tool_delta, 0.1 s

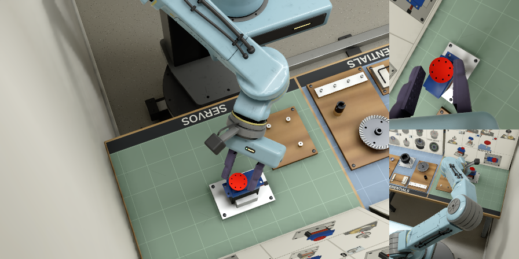R 33 867 309, -29 73 -62, -88 6 47, 41. Camera 965, -3 91 42, 100 4 0

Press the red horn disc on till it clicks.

R505493495
